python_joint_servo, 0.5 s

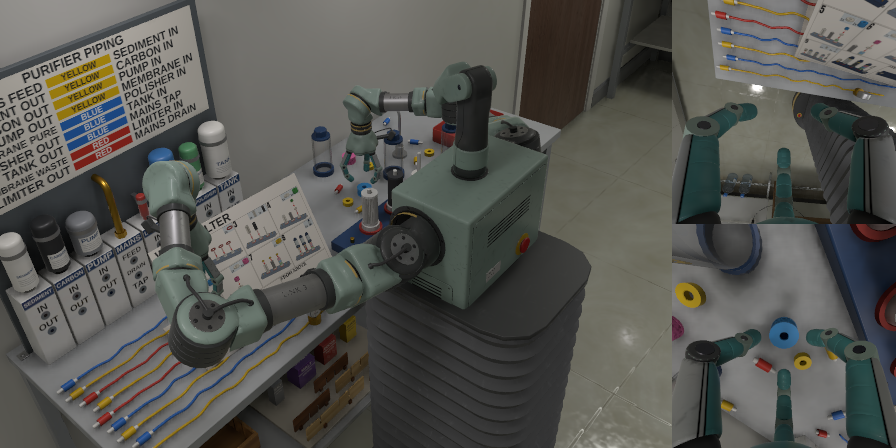R joints 77 41 -83 67 -130 102 57, 594 -341 868, 0 0 -100, -46 89 0, 59, tips 0 -38 147, 32 18 147, -32 19 147. L joints 131 79 -105 115 -126 140 -66, 345 434 1122, 1 0 -100, 64 -77 1, 69, tips 0 43 147, 37 -21 147, -37 -21 147. Torso joints 378. Base. Camera -566 963 2017, 56 -57 -60, -74 -67 -6
right.servo_j([1.340, 0.717, -1.451, 1.167, -2.270, 1.772, 0.989])
right.gripper.move(0.059)
right.move_thumb(0.000, -0.038, 0.147)
right.move_index(0.032, 0.018, 0.147)
right.move_middle(-0.032, 0.019, 0.147)
left.servo_j([2.288, 1.387, -1.836, 2.014, -2.204, 2.442, -1.151])
left.gripper.move(0.069)
left.move_thumb(0.000, 0.043, 0.147)
left.move_index(0.037, -0.021, 0.147)
left.move_middle(-0.037, -0.021, 0.147)
torso.move(0.378)
base.move(0.000, 0.000, 0.000)

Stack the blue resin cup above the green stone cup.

right.servo_j([1.290, 0.702, -1.440, 1.131, -2.270, 1.716, 0.994])
right.move_thumb(0.000, -0.037, 0.147)
right.move_index(0.033, 0.019, 0.146)
right.move_middle(-0.033, 0.019, 0.147)
left.servo_j([2.286, 1.386, -1.836, 2.013, -2.203, 2.441, -1.151])
left.gripper.move(0.070)
left.move_index(0.037, -0.022, 0.147)
left.move_middle(-0.037, -0.022, 0.147)
